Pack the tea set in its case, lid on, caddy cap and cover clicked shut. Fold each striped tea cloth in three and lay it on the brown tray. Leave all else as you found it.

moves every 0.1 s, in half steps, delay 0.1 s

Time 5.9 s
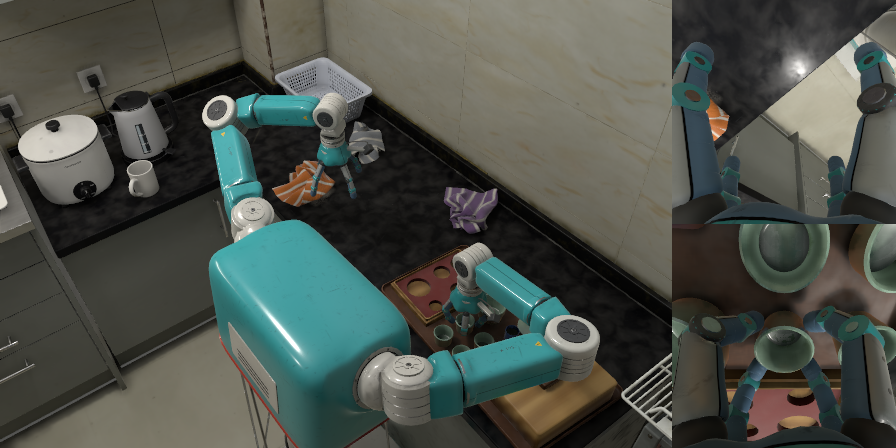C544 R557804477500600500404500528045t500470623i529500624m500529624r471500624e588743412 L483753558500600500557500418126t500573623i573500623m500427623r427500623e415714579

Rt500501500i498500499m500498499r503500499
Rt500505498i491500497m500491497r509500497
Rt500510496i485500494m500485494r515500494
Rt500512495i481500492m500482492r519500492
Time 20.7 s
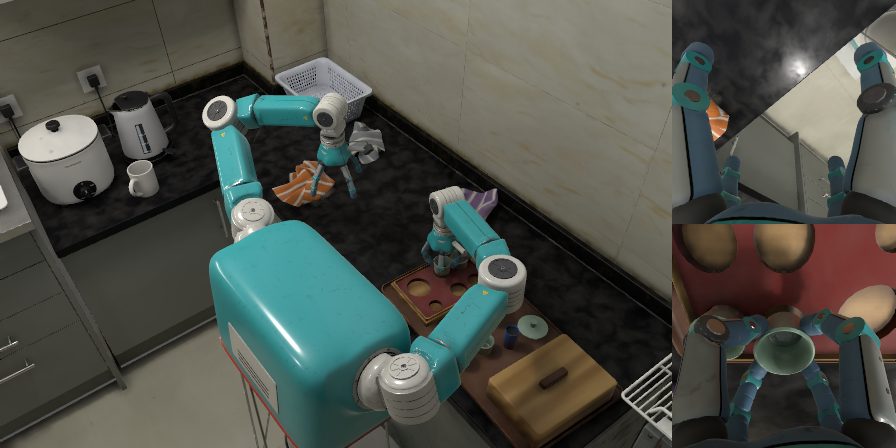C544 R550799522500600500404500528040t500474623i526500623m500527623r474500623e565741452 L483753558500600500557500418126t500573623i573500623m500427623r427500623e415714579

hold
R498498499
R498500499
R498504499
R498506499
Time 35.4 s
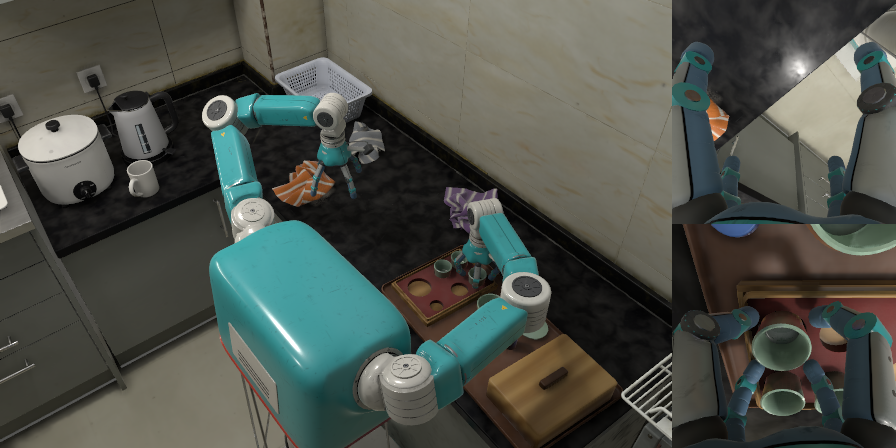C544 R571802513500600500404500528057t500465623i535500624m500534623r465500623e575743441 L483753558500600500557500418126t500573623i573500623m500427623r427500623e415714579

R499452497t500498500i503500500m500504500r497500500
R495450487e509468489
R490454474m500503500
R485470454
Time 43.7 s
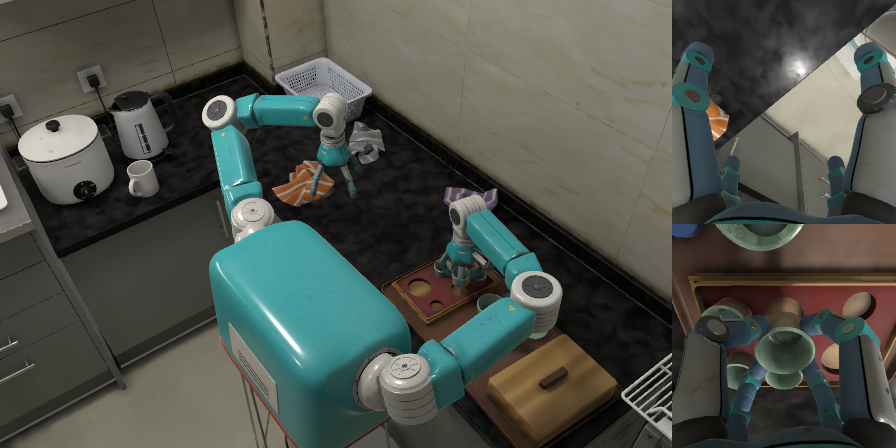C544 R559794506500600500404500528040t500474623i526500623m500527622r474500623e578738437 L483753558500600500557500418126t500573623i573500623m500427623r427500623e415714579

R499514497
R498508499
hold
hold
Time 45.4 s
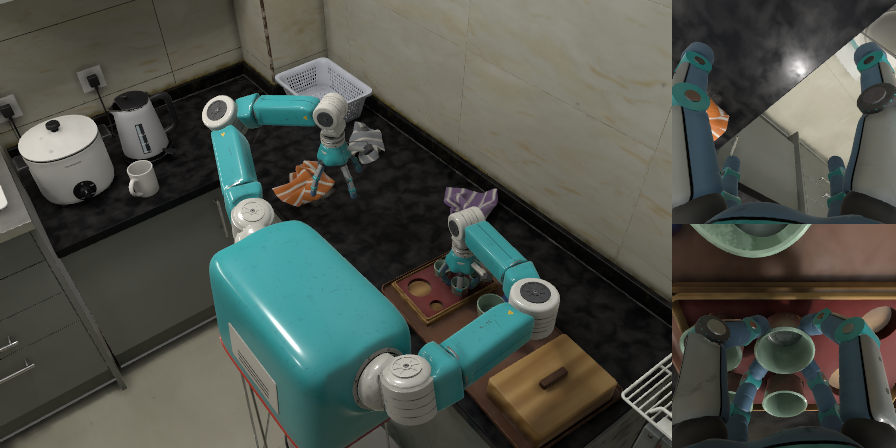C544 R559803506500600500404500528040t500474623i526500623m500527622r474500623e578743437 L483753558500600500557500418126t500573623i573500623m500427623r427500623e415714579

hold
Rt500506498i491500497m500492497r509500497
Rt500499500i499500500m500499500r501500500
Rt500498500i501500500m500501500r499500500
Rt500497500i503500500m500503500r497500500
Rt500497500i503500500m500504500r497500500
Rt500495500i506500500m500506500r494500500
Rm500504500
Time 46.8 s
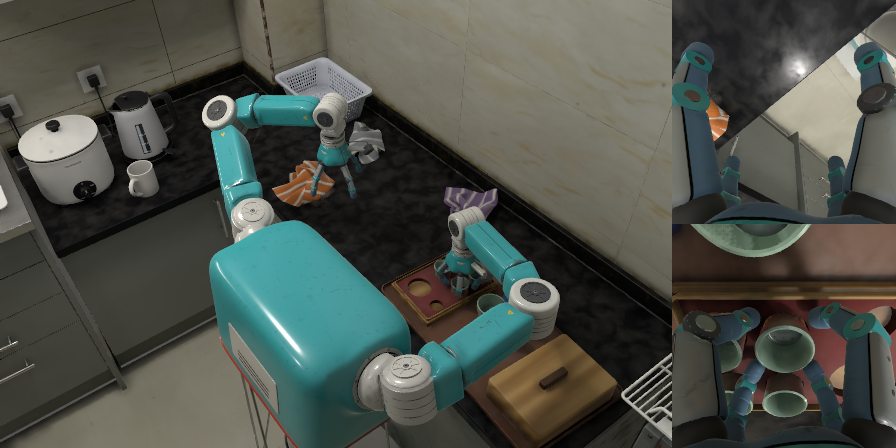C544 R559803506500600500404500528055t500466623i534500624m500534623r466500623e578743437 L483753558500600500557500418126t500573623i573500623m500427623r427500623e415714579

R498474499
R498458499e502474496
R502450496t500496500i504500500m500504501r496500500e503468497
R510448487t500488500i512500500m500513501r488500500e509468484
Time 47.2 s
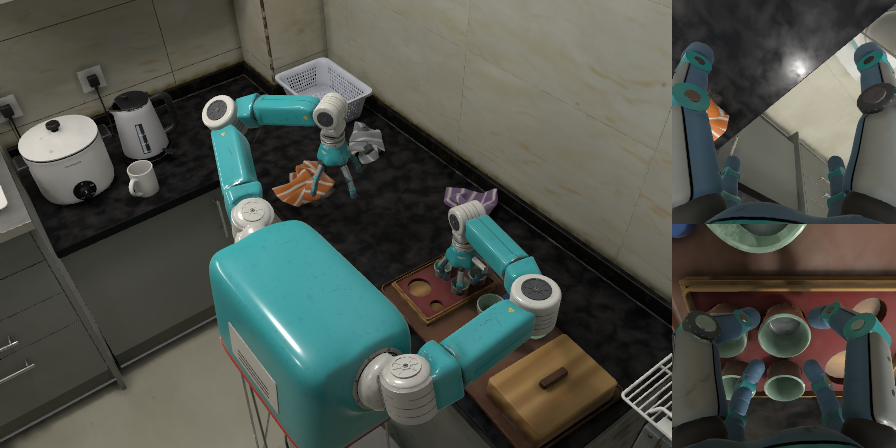C544 R559796506500600500404500528055t500466623i534500624m500534623r466500623e578740437 L483753558500600500557500418126t500573623i573500623m500427623r427500623e415713579

R520456474t500485500i515500500m500515500r485500500
R532470457
R539490445
R544496445
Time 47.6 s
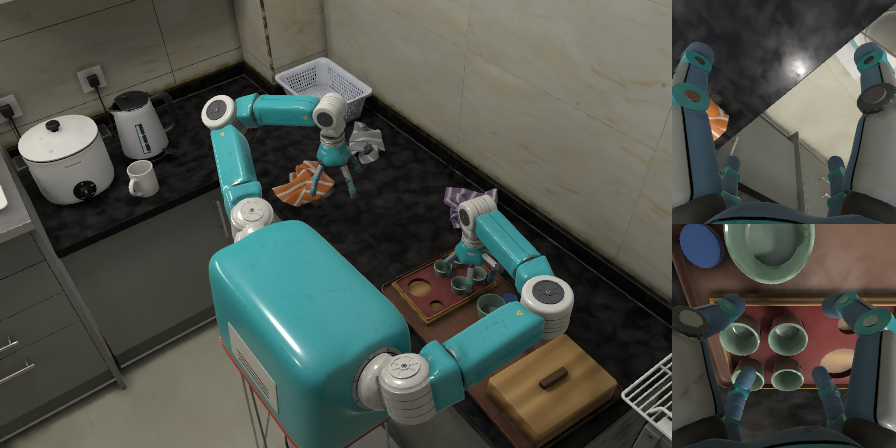C544 R564789499500600500404500528084t500451623i548500624m500548623r452500624e581735431 L483753558500600500557500418126t500573623i573500623m500427623r427500623e415713579

R540498450
R533498455
R527498464
R519506476
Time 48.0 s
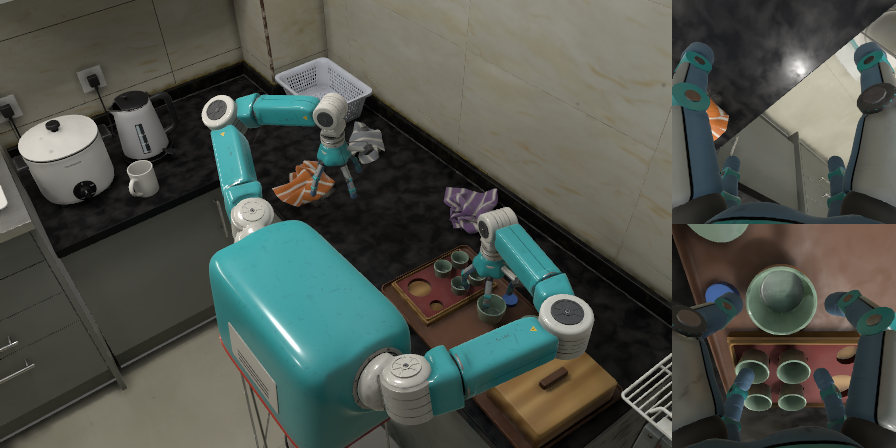C544 R573789488500600500404500528086t500450623i549500624m500549623r450500623e587735419 L483753558500600500557500418126t500573623i573500623m500427623r427500623e415713579

R510512487
R503516493
R499514497
R498506499
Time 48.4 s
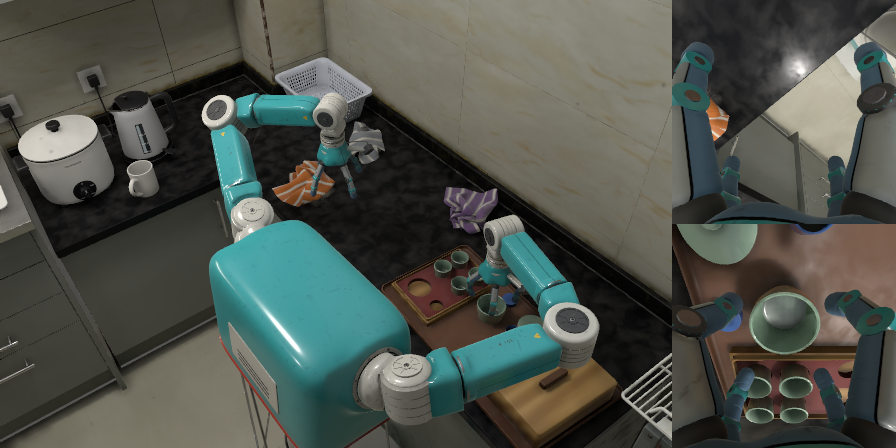C544 R575792486500600500404500528086t500450623i550500624m500549623r450500623e588737415 L483753558500600500557500418126t500573623i573500623m500427623r427500623e415713579

hold
hold
R500502500
R498510499
R498518499
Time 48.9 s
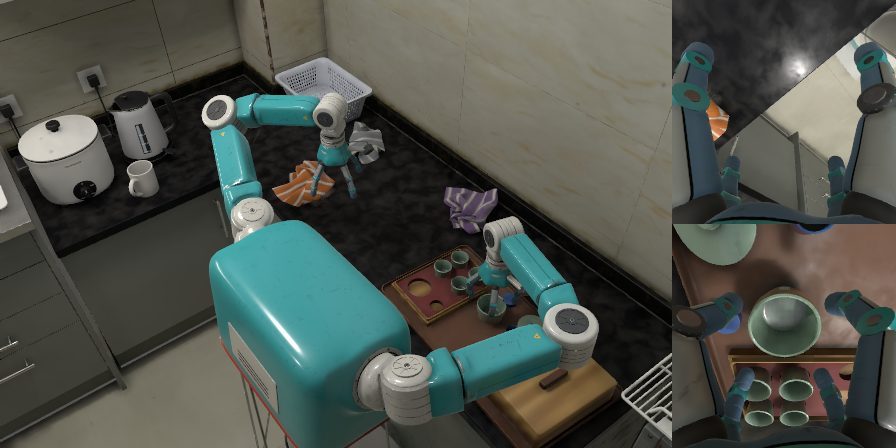C544 R575793486500600500404500528086t500450623i550500624m500549623r450500623e588737415 L483753558500600500557500418126t500573623i573500623m500427623r427500623e415713579

R499522497
R499524497
R498522499
R497518501
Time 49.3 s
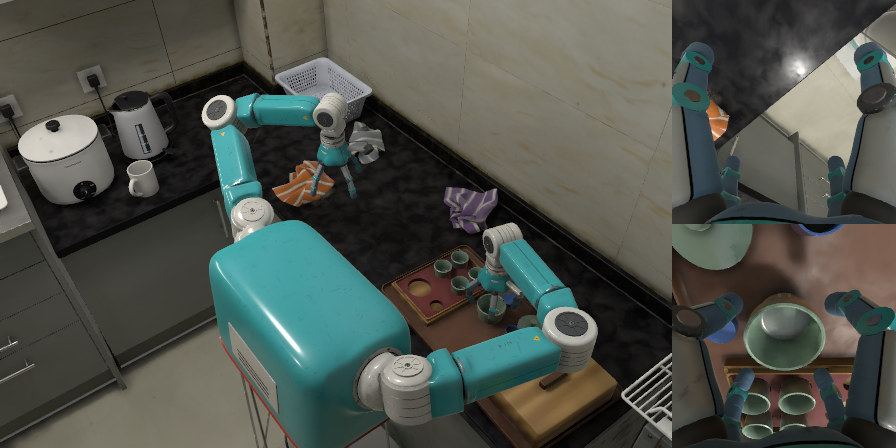C544 R575799486500600500404500528086t500450623i550500624m500549623r450500623e588740415 L483753558500600500557500418126t500573623i573500623m500427623r427500623e415713579

R498512499
hold
hold
R500498500
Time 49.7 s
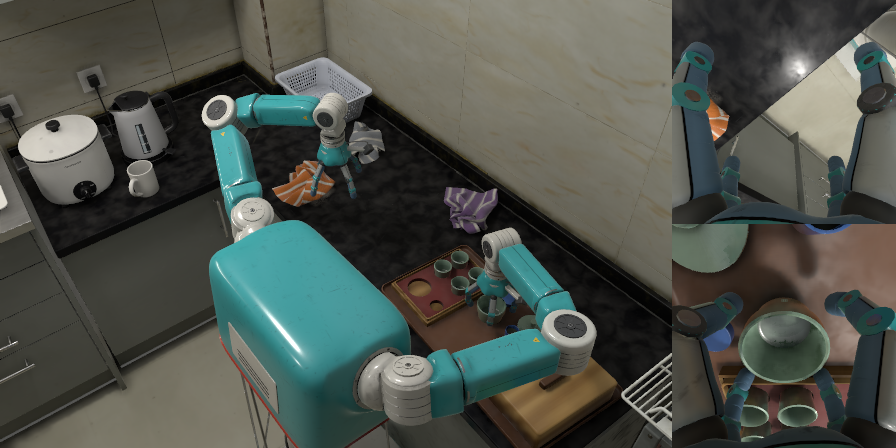C544 R575802486500600500404500528086t500450623i550500624m500549623r450500623e588742415 L483753558500600500557500418126t500573623i573500623m500427623r427500623e415713579

hold
R498498499t500505500i497500500m500496500r504500500
Rt500506500i496500500m500495500
Rm500495500r504500500
Rt500504500i496500500m500495500r505500500
Rt500505500i496500500m500495500r505500500
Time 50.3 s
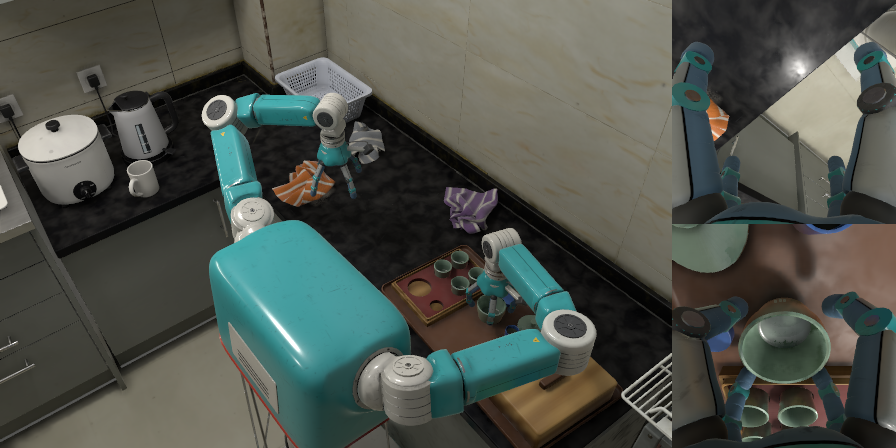C544 R575802486500600500404500528076t500456623i546500624m500545623r454500623e588742416 L483753558500600500557500418126t500573623i573500623m500427623r427500623e415713579

Ri495500500m500495500r505500500
Rt500505500i495500500m500495500r505500500
Rt500505500i495500500m500495500r505500500
Rt500505500i495500500m500495500r505500500
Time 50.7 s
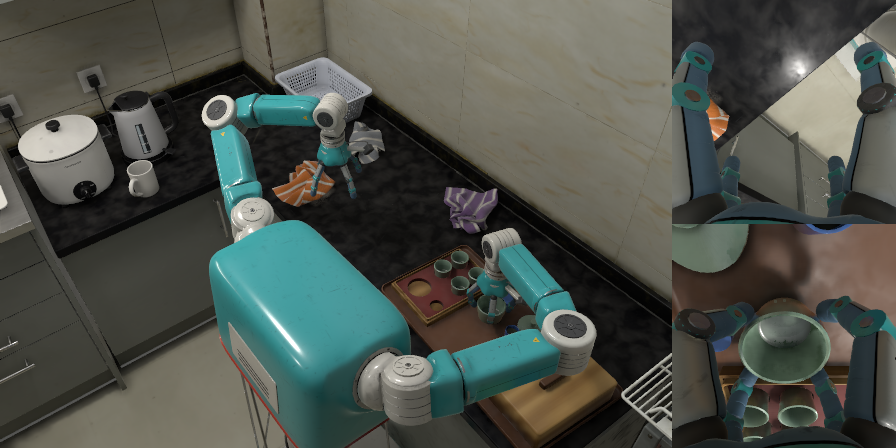C544 R575802486500600500404500528065t500461623i541500624m500539623r460500623e588742416 L483753558500600500557500418126t500573623i573500623m500427623r427500623e415713579

Rt500500499i494500500m500500501r505500500
Rt500499500m500501500r501500500
Rt500507499i491500498m500491498r509500498
Rt500514497i482500495m500481495r519500495
Rt500519495i475500491m500474492r526500491
hold
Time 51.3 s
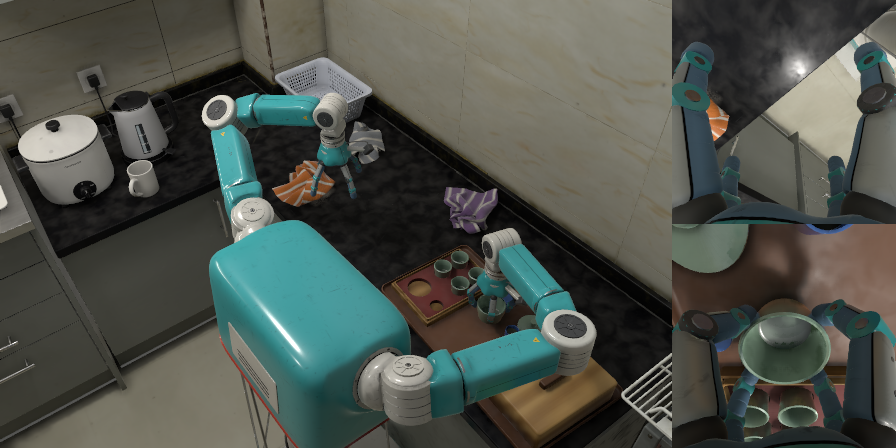C544 R575802486500600500404500528061t500464623i537500623m500538623r463500623e588742416 L483753558500600500557500418126t500573623i573500623m500427623r427500623e415713579

hold
R498486499i476500492
R498476499e502482496
R500464500
R500454500
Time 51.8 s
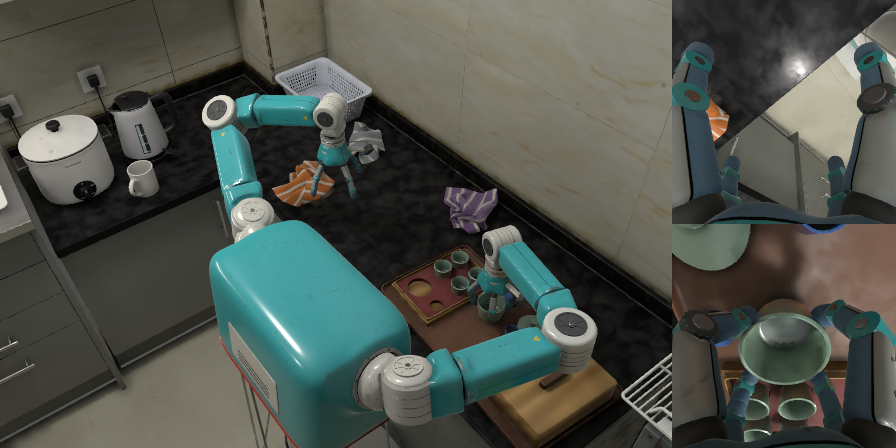C544 R575799486500600500404500528061t500464623i537500623m500537623r463500623e588741415 L483753558500600500557500418126t500573623i573500623m500427623r427500623e415713579

R498444499
R492442503
R478454510
R461470520
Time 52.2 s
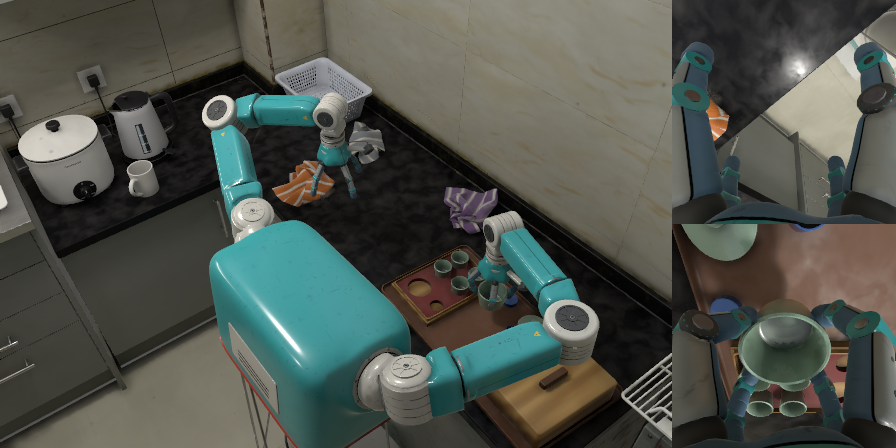C544 R574788486500600500404500528061t500464623i537500623m500537623r463500623e588735416 L483753558500600500557500418126t500573623i573500623m500427623r427500623e415714579

R447484527
R440492533
R437496534
R437498534e477494547
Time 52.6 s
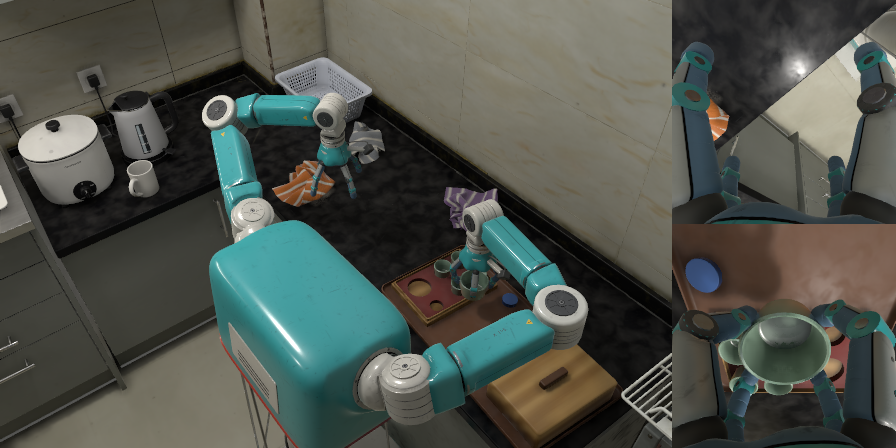C544 R562785493500600500404500528061t500464623i537500623m500537623r463500623e585733423 L483753558500600500557500418126t500573623i573500623m500427623r427500623e415714579

R437498534
R437496534
R437496534
R437496534
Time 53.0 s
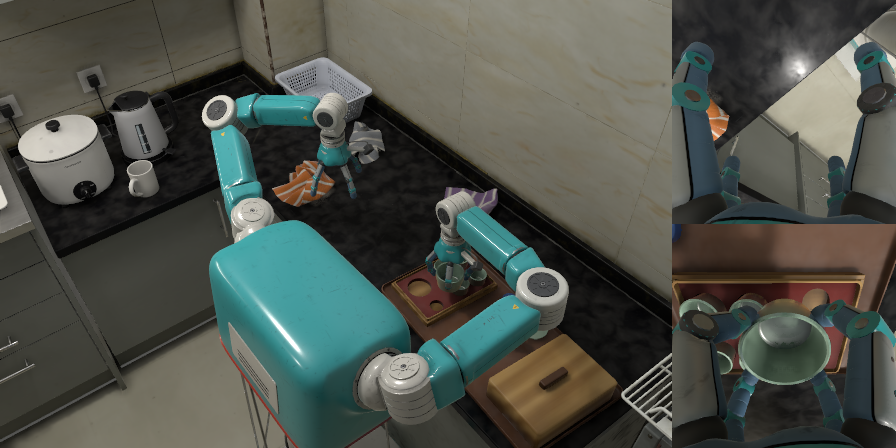C544 R549786501500600500404500528061t500464623i537500623m500537623r463500623e579733434 L483753558500600500557500418126t500573623i573500623m500427623r427500623e415714579

R440498533502500501500
R445498531
R455506522
R468518514
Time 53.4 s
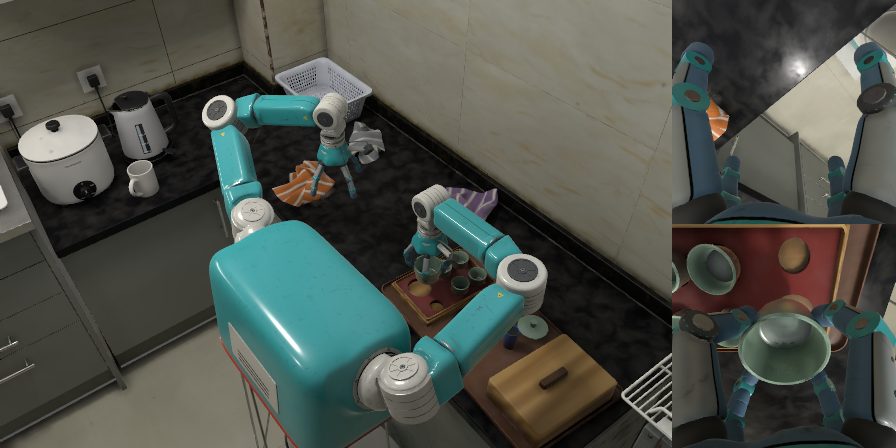C544 R537786508500600500404500528061t500464623i537500623m500537623r463500623e572733444 L483753558500600500557500418126t500573623i573500623m500427623r427500623e415714579

R483526508
R492530503
R498530499
R498524499e499508502
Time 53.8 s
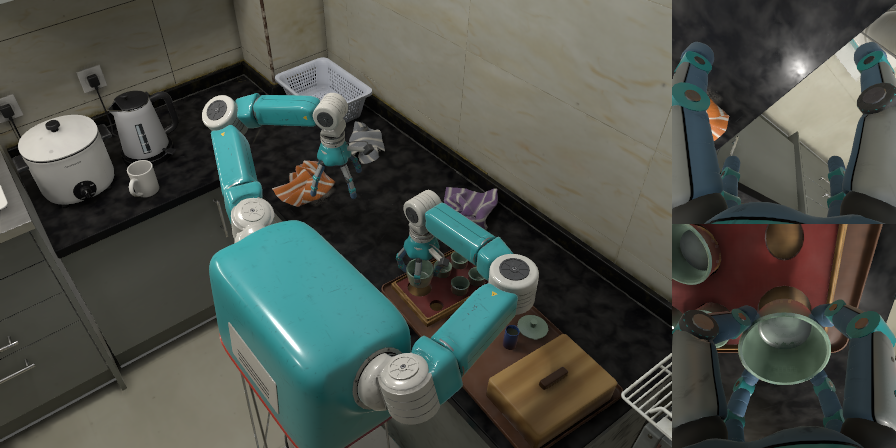C544 R534793510500600500404500528061t500464623i537500623m500537623r463500623e569736448 L483753558500600500557500418126t500573623i573500623m500427623r427500623e415714579

R498518499
R498512499
hold
hold
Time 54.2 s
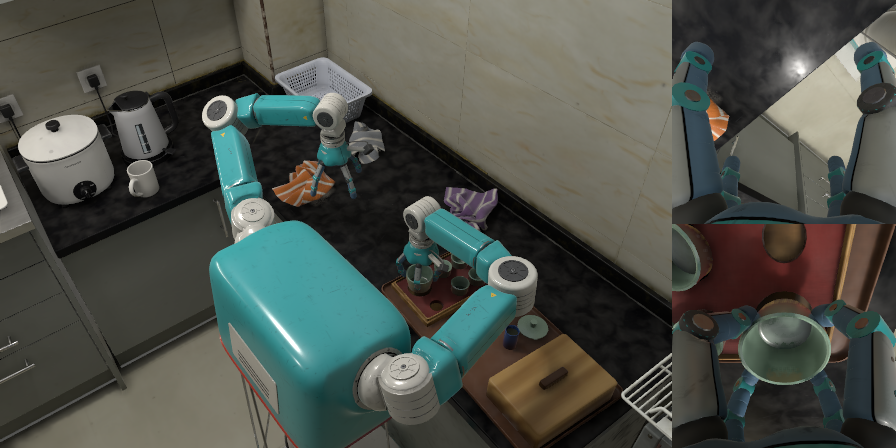C544 R534797510500600500404500528061t500464623i537500623m500537623r463500623e569738448 L483753558500600500557500418126t500573623i573500623m500427623r427500623e415714579

hold
R500498500
R500500500
R499504497
R499506497
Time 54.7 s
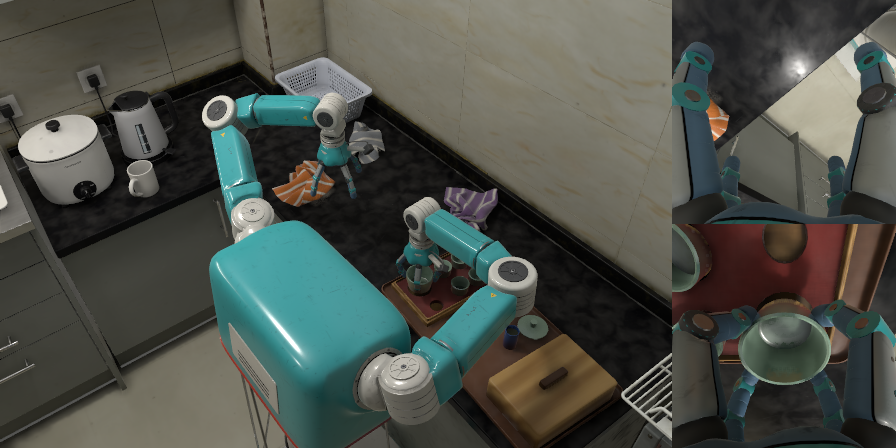C544 R534797510500600500404500528061t500464623i537500623m500537623r463500623e569739448 L483753558500600500557500418126t500573623i573500623m500427623r427500623e415714579

R500508500
R498508499
R498508499
R498506499
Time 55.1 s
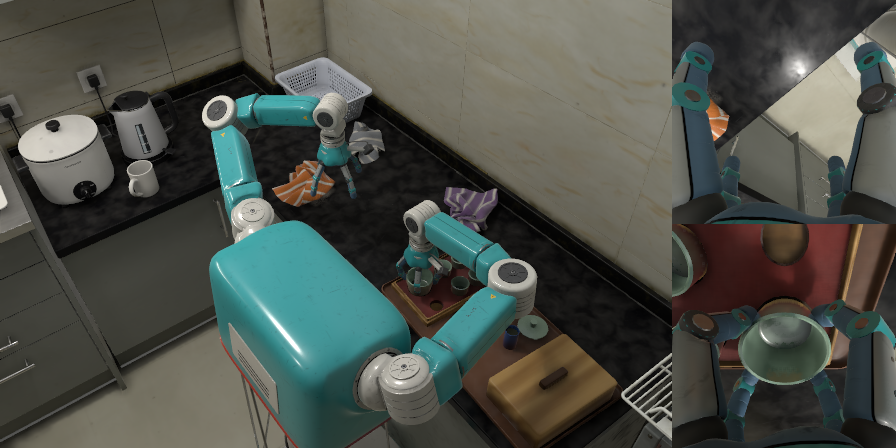C544 R534800510500600500404500528061t500464623i537500623m500537623r463500623e569740448 L483753558500600500557500418126t500573623i573500623m500427623r427500623e415714579

R498504499
R498502499
hold
hold
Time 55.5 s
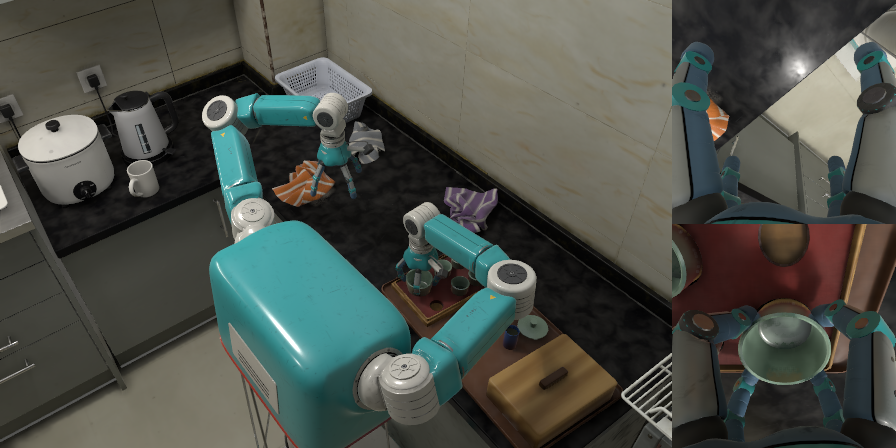C544 R533801510500600500404500528061t500464623i537500623m500537623r463500623e569741448 L483753558500600500557500418126t500573623i573500623m500427623r427500623e415714579

hold
R501498498t500509497i488500497m500487497r513500497
Rt500501500i499500500m500499500r501500500
Rt500498500i501500500m500501500r499500500
Rt500497500i502500500m500502500r497500500
Rt500496500i503500500m500503500r497500500
Rt500492500i508500500m500508500r492500500
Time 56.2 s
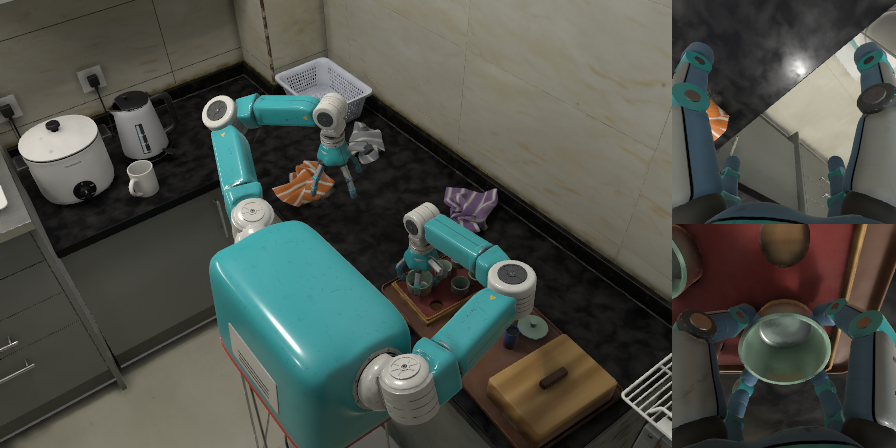C544 R534801510500600500404500528065t500461623i539500623m500540623r461500623e569741448 L483753558500600500557500418126t500573623i573500623m500427623r427500623e415714579

hold
Rm500505500r495500500
hold
hold
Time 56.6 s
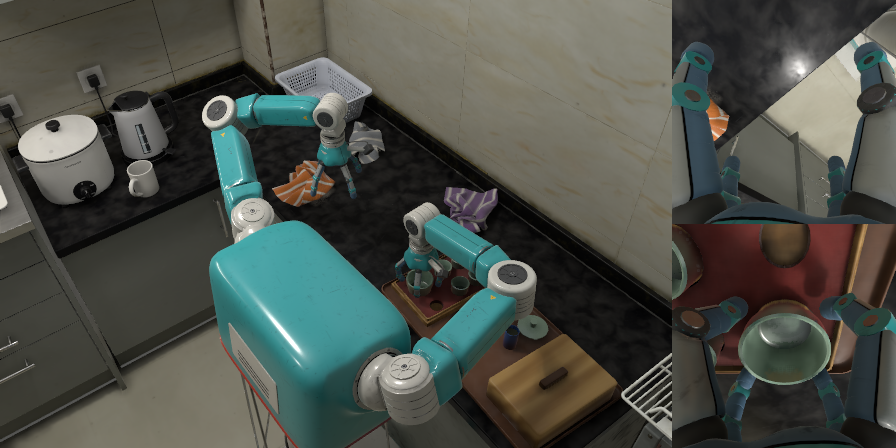C544 R534801510500600500404500528080t500454623i546500623m500547623r454500623e569741448 L483753558500600500557500418126t500573623i573500623m500427623r427500623e415714579

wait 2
R498486499
R498472499
R498458499
R501448498t500504500i496500500m500496500r504500500
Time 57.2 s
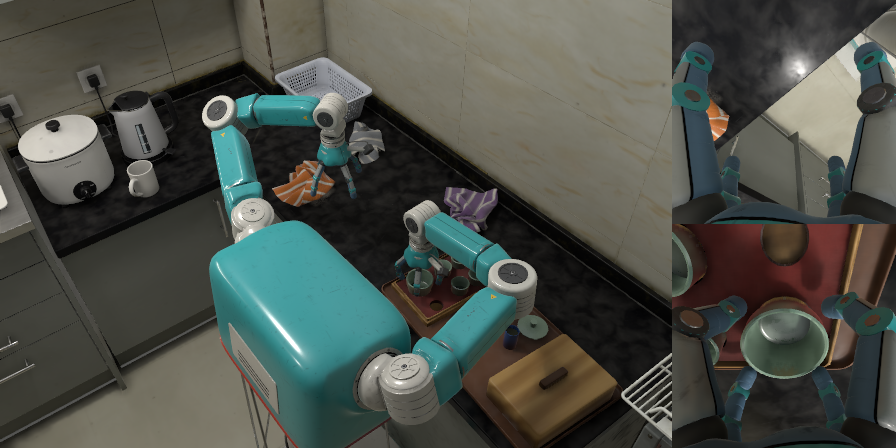C544 R534799510500600500404500528080t500454623i546500623m500547623r454500623e569740448 L483753558500600500557500418126t500573623i573500623m500427623r427500623e415714579

R512446492t500512500i488500500m500488500r512500500
R527454483t500512500i488500500m500488500r512500500
R549470473t500512500i488500500m500488500r512500500
R564488465t500512500i488500500m500488500r512500500
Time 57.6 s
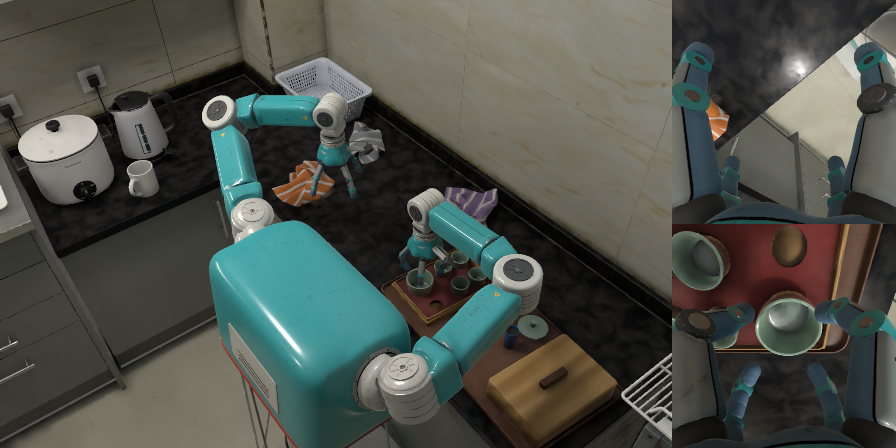C544 R537788508500600500404500528063t500463623i538500623m500539623r462500623e572734445 L483753558500600500557500418126t500573623i573500623m500427623r427500623e415714579

R571498461t500512500i488500500m500488500r512500500e539496447
R571498461t500502499i496500499m500496499r504500499
R570498461t500508497i488500496m500488496r512500496
R571498461t500501500i498500500m500498500r502500500
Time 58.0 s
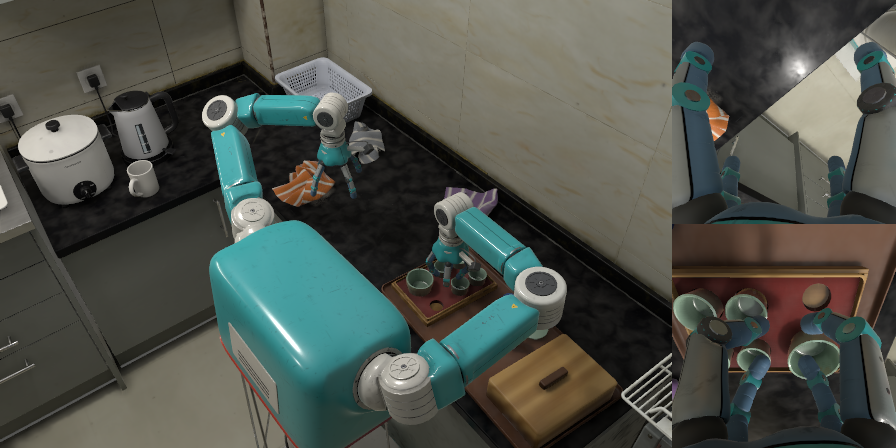C544 R552787500500600500404500528039t500475623i526500623m500527623r474500623e580733434 L483753558500600500557500418126t500573623i573500623m500427623r427500623e415714579

R571498461t500508498i491500497m500491497r510500497
R571498461t500510496i486500494m500486494r514500494
R570496461t500500501i499500500m500499500r501500500
R570496461t500503500i495500499m500495499r505500499
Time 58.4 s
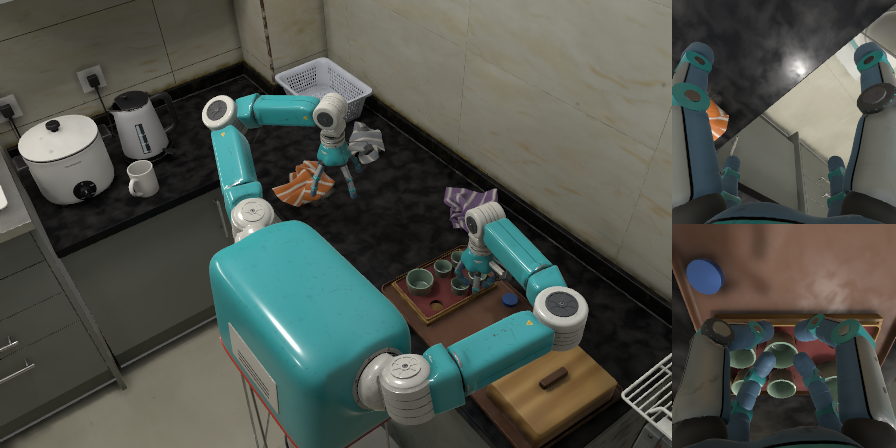C544 R567787491500600500404500528023t500482621i517500620m500518620r483500620e586734422 L483753558500600500557500418126t500573623i573500623m500427623r427500623e415714579

R571496461t500493504i509500505m500508505r491500505
R571498461t500496502r493500503e512494453
R570498461
R567498462t500498500i503500501m500503501
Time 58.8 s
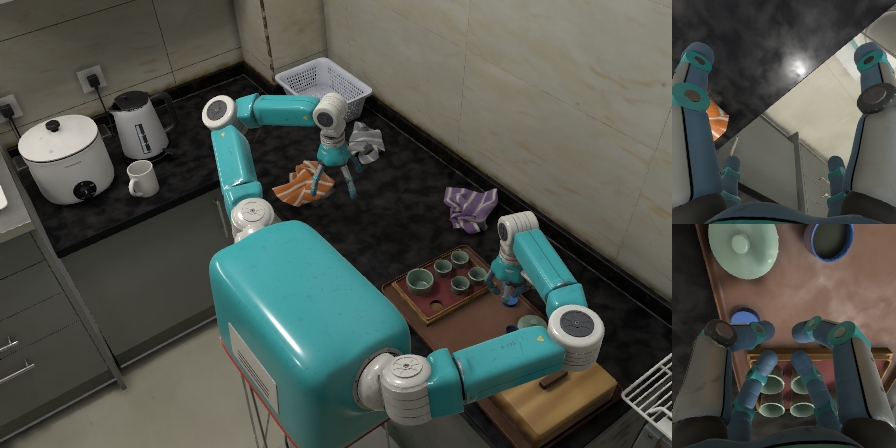C544 R583787483499600500404499528027t500479623i520500622m500519622r481500622e589734411 L483753558500600500557500418126t500573623i573500623m500427623r427500623e415714579

R560502467
R549508473m500501500
R530518482
R515526491
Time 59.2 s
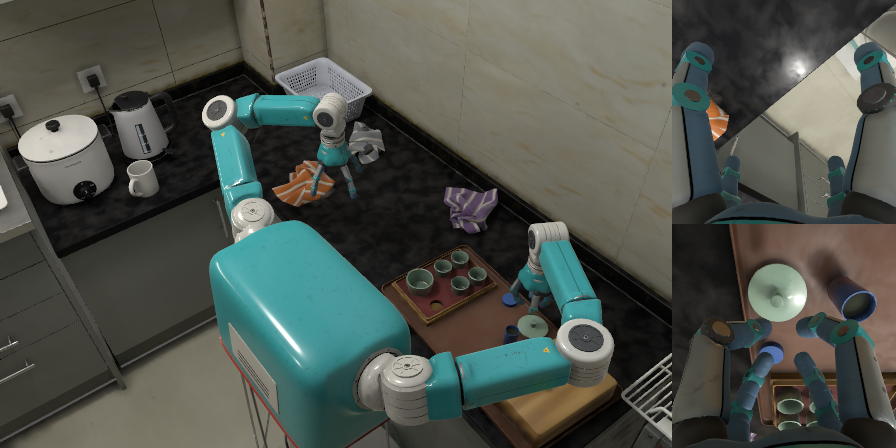C544 R596788475499600500404499527032t500477623i523500623m500522623r478500623e590735404 L483753558500600500557500418126t500573623i573500623m500427623r427500623e415714579

R506530496
R501528498
R498522499
R498516499
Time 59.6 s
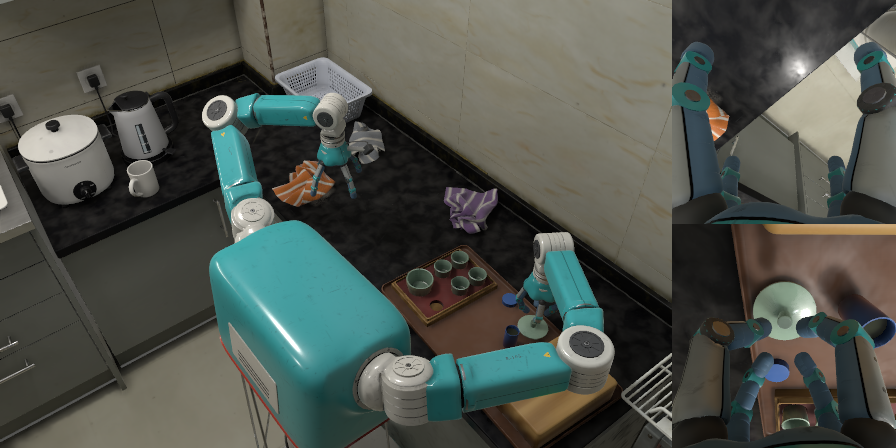C544 R599795474500600500404500528032t500477623i523500623m500522623r478500623e590738403 L483753558500600500557500418126t500573623i573500623m500427623r427500623e415714579

R498506499
hold
hold
R498504499
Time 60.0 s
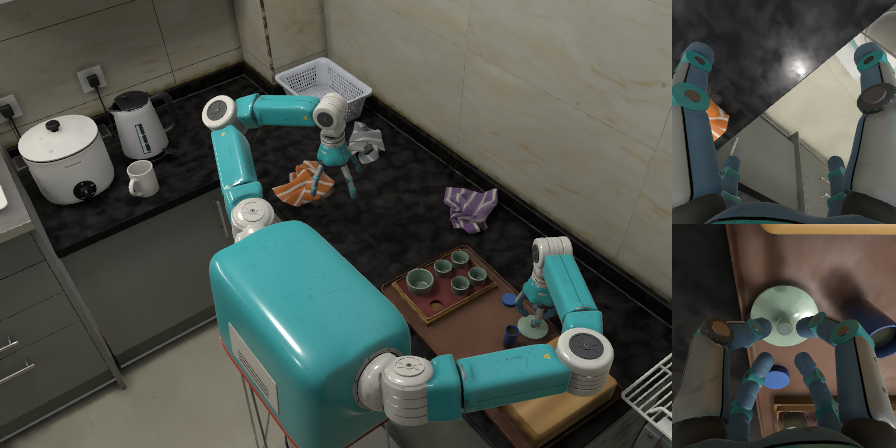C544 R598797474500600500404500528032t500477623i523500623m500522623r478500623e590739403 L483753558500600500557500418126t500573623i573500623m500427623r427500623e415714579

R498514499
R498524499
R498528499
R498524499
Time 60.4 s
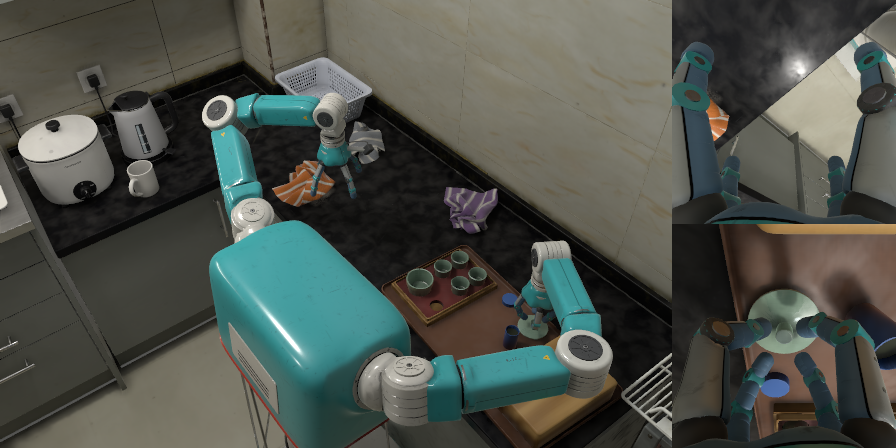C544 R598802474500600500404500528032t500477623i523500623m500522623r478500623e590741403 L483753558500600500557500418126t500573623i573500623m500427623r427500623e415714579

R499518497
R499508497
hold
hold
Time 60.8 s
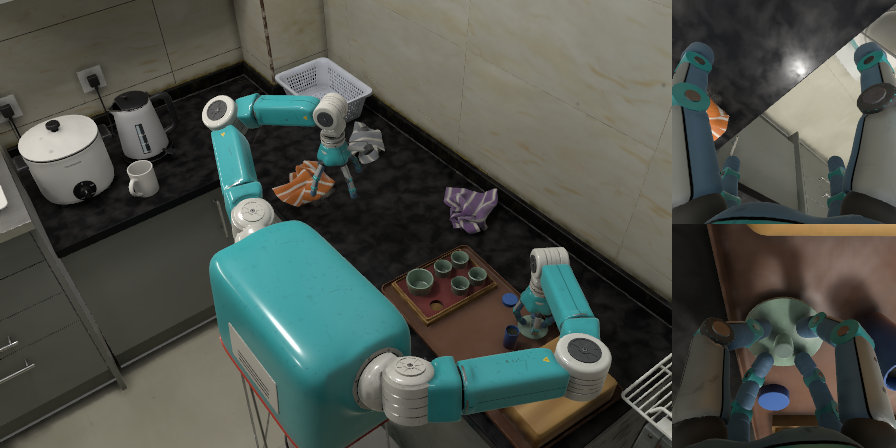C544 R598805474500600500404500528032t500477623i523500623m500522623r478500623e590744403 L483753558500600500557500418126t500573623i573500623m500427623r427500623e415714579

Rt500505500i495500500m500495500r504500500
hold
Ri495500500m500495500r505500500
Rt500505500i494500500m500495500r505500500
Rt500505500i494500500m500495500r505500500
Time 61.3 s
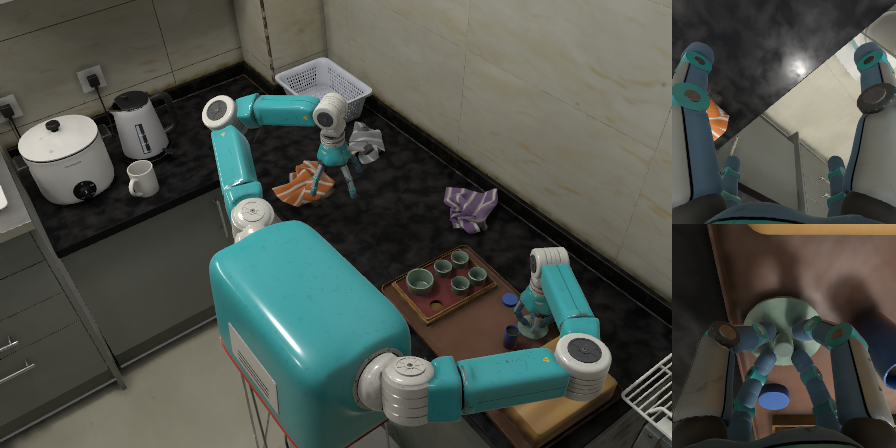C544 R598805474500600500404500528023t500482623i518500623m500518623r482500623e590744403 L483753558500600500557500418126t500573623i573500623m500427623r427500623e415714579

Ri494500500m500495500r505500500
Rt500505500i494500500m500494500r505500500
Rt500505500i494500500m500494500r505500500
Rt500502499i496500498m500496498r503500499
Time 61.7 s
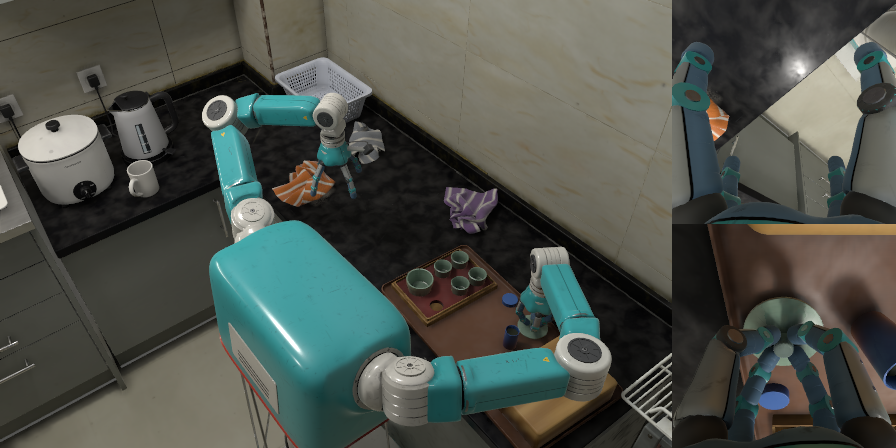C544 R598805474500600500404500528013t500487624i513500624m500513624r486500624e590744403 L483753558500600500557500418126t500573623i573500623m500427623r427500623e415714579

Rt500505496i490500494m500490494r509500495
Rt500510494i484500490m500484490r515500491
Rt500511493i482500489m500483490r517500490
Ri483500490m500484491r516500491
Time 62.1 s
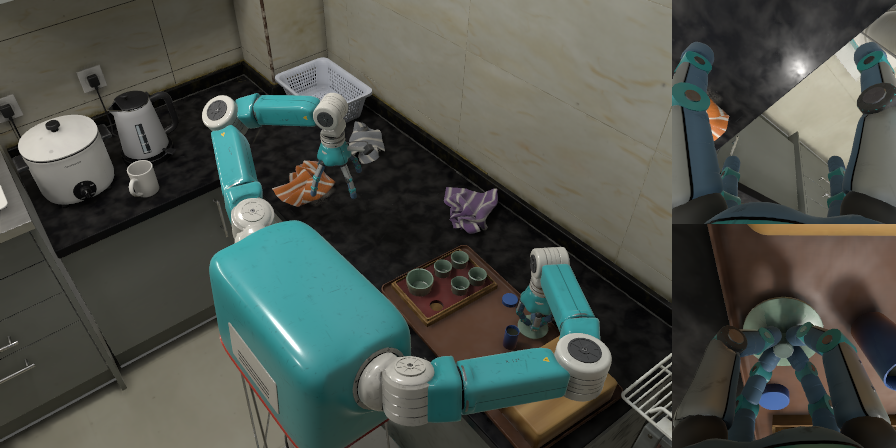C544 R598805474500600500404500528011t500488623i511500623m500512623r487500623e590744403 L483753558500600500557500418126t500573623i573500623m500427623r427500623e415714579

Rt500510494
Rt500510495
hold
hold
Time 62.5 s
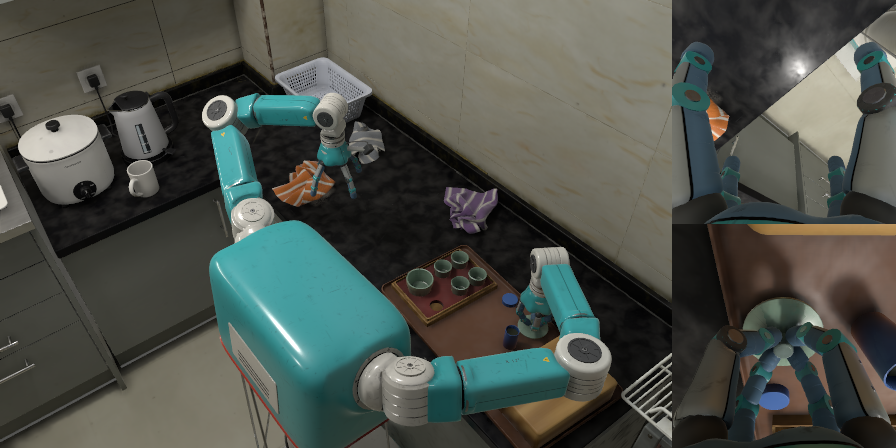C544 R598805474500600500404500528011t500488622i511500623m500512623r488500623e590744403 L483753558500600500557500418126t500573623i573500623m500427623r427500623e415714579

R500488500
R500478500
R498464499e501476498
R498456499
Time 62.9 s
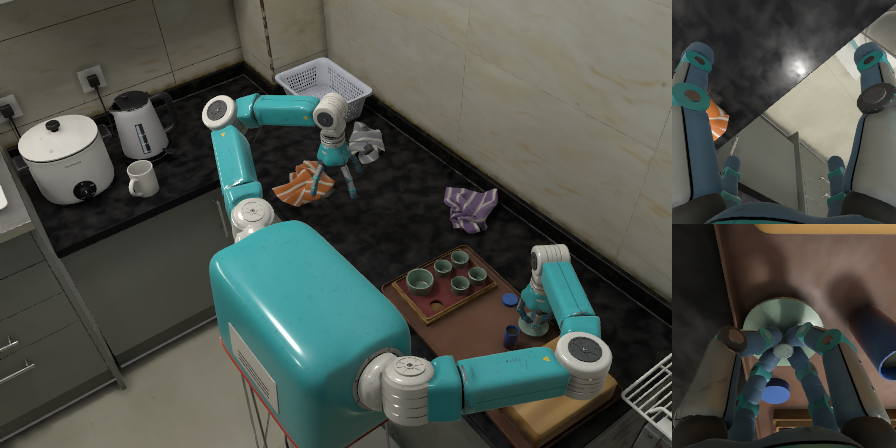C544 R598802474500600500404500528011t500488622i511500623m500512623r488500623e590743403 L483753558500600500557500418126t500573623i573500623m500427623r427500623e415714579

R497446501
R495440502
R484446506
R470462513
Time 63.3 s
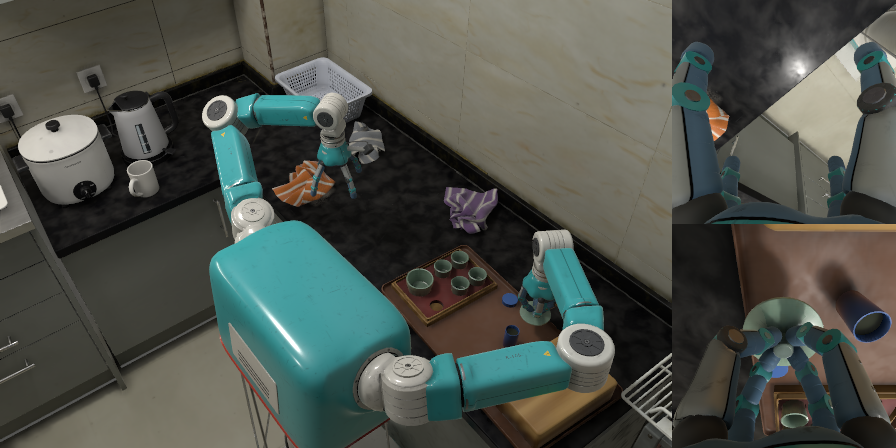C544 R597791475500600500404500528011t500488622i511500623m500512623r488500623e590737403 L483753558500600500557500418126t500573623i573500623m500427623r427500623e415714579

R455476524
R443488530
R438494532
R436496531
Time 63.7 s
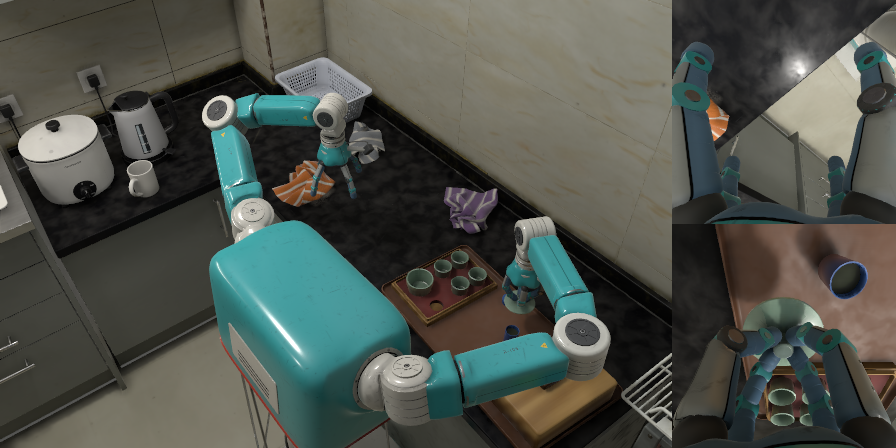C544 R587787480500600500404500528011t500488622i511500623m500512623r488500623e590734407 L483753558500600500557500418126t500573623i573500623m500427623r427500623e415714579

R436496531e490492537
R438496532
R438496532
R438496532
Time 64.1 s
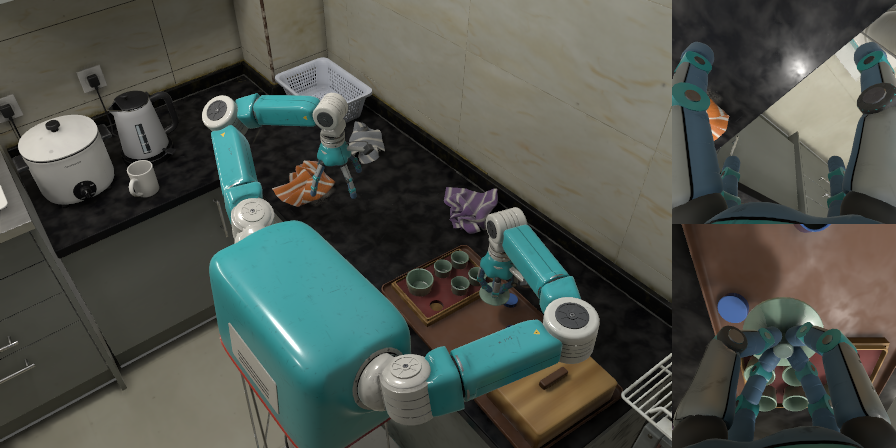C544 R574787487500600500404500528011t500488622i511500623m500512623r488500623e588733416 L483753558500600500557500418126t500573623i573500623m500427623r427500623e415714579

R438494532
R436494531
R436496531
R438496532
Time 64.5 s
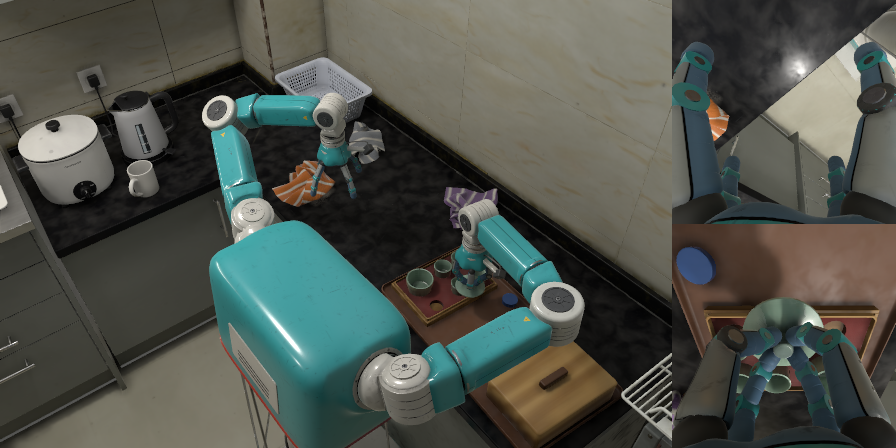C544 R560787495500600500404500528011t500488622i511500623m500512623r488500623e584734425 L483753558500600500557500418126t500573623i573500623m500427623r427500623e415714579

R438496532
R438496532
R438496532
R441494529e467492546
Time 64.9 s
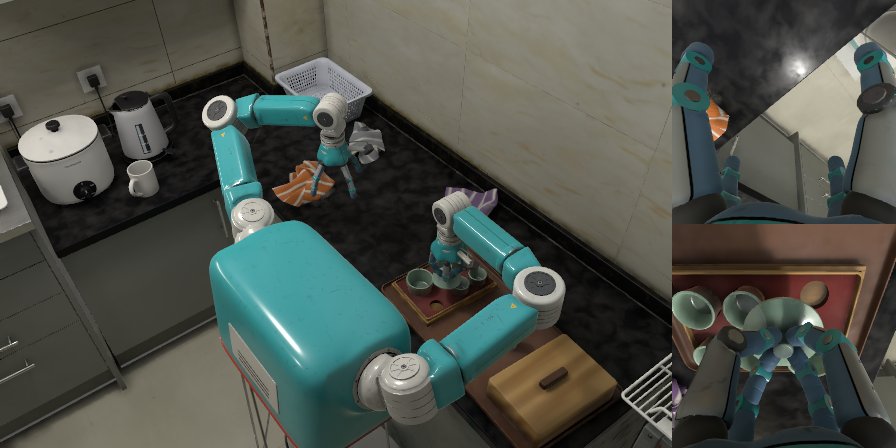C544 R547787502500600500404500528011t500488622i511500623m500512623r488500623e578734436 L483753558500600500557500418126t500573623i573500623m500427623r427500623e415714579

R447496527e471494537
R453496523e472496534
R463502519
R475508513
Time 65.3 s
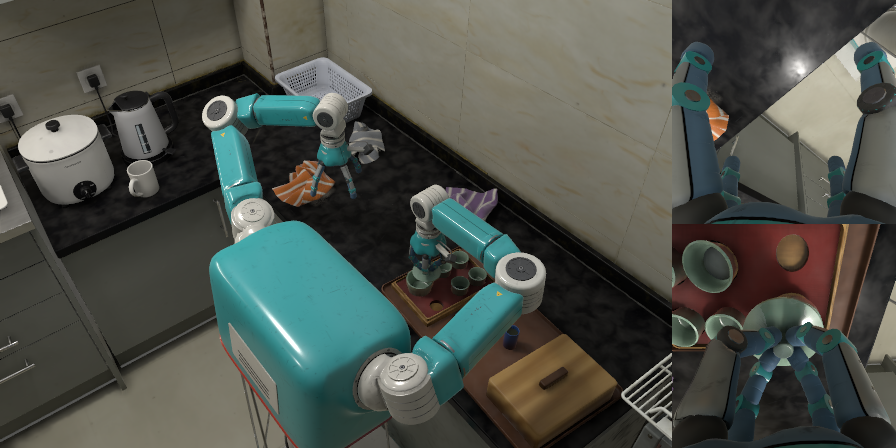C544 R536786508500600500404500528011t500488622i511500623m500512623r488500623e572733445 L483753558500600500557500418126t500573623i573500623m500427623r427500623e415714579

R486514507
R493518501
R498516499
R498512499
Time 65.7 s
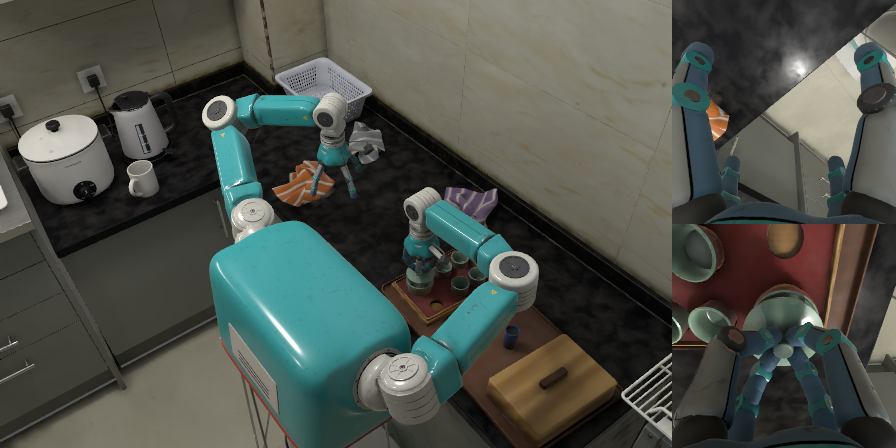C544 R534790510500600500404500528011t500488622i511500623m500512623r488500623e569734447 L483753558500600500557500418126t500573623i573500623m500427623r427500623e415714579

hold
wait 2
R499498497
R497500497
R496502498
